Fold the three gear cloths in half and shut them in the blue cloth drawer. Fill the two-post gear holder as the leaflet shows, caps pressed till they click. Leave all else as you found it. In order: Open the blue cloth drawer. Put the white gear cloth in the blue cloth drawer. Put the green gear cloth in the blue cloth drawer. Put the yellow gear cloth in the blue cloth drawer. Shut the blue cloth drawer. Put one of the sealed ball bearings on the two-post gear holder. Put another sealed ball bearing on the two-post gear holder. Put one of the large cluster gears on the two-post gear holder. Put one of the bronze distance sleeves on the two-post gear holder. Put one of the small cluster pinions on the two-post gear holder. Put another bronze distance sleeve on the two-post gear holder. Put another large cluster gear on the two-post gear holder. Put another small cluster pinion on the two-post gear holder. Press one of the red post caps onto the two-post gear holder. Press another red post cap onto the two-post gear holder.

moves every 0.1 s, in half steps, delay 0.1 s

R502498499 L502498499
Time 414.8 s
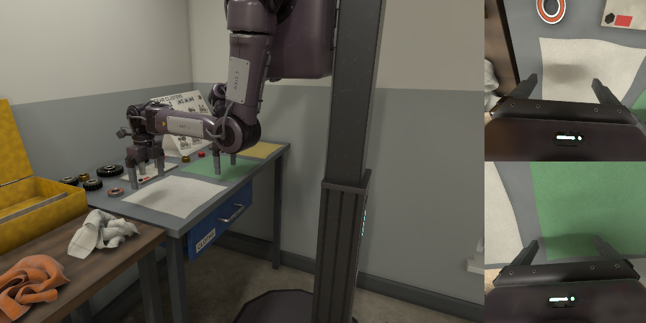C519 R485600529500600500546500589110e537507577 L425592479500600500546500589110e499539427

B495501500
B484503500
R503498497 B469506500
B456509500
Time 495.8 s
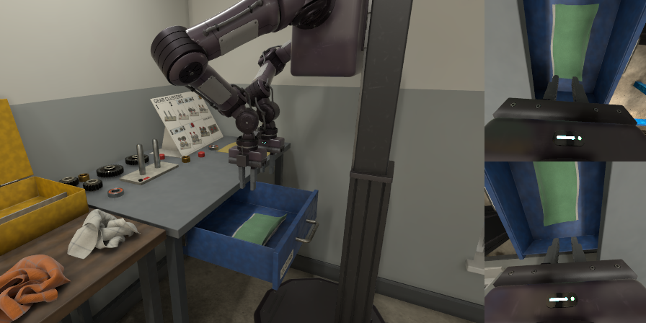C519 R523596510500600500412500547026e535501579 L505596475500600500589500454026e471497415

R473496590500500500504e532460558 L476496595500500500504e487508591
R473498590 L475496594
R474498592500500500503 L475494594501500502503
R474496592 L478496595
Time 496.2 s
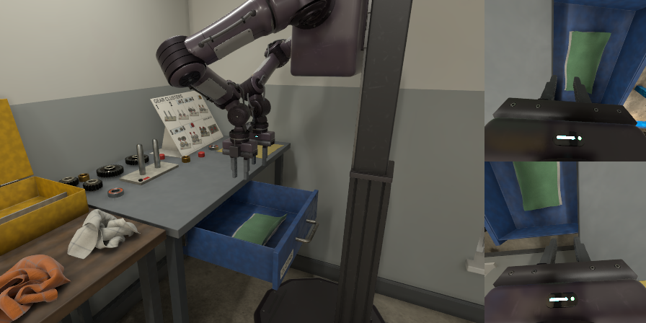C519 R517595530500600499411500546033e542493592 L499595496501600500589499454033e468499434

R472496591501500502504 L478496595500500500504
R473496590 L475496594
R473496590500500500503 L474496592501500502503
R473496588e519474520 L475496594
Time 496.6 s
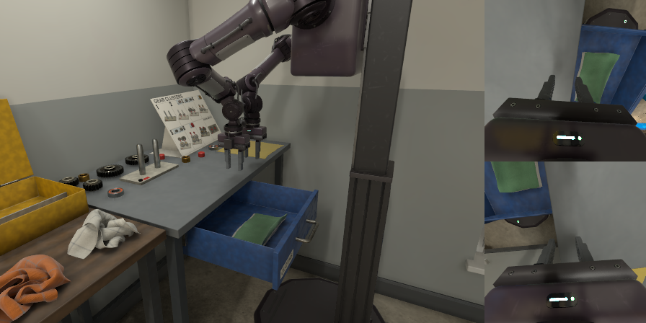C519 R510595550500600500411500546040e551487600 L493595517501600499589499454040e470500452

R473496588500500500504 L475496594503500501504
R473496590 L474494592
R474496587 L475494589
R478496575 L479496577500500500500
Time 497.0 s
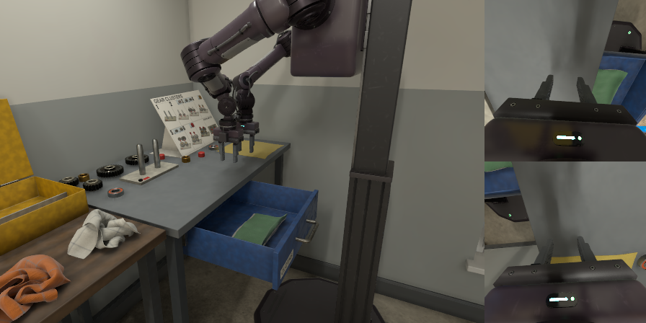C519 R504594571500600499411501546047e556482604 L487594538500600500589500454047e476499470

R482496560503500501503 L483496562500500500503
R485496541 L486496543
R490496526 L490496528
R497498512 L496498511
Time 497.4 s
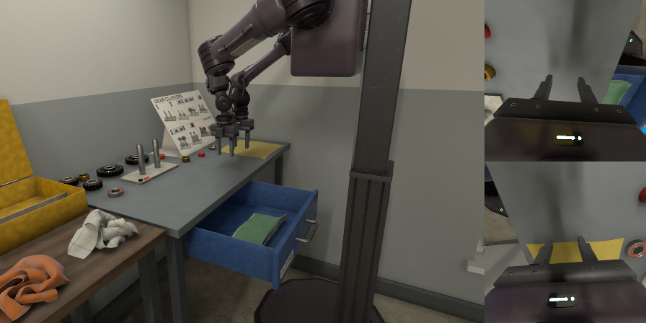C519 R500594585500600499411500546050e557481605 L483594553501600500589499454050e485496484

hold
hold
hold
R501498497
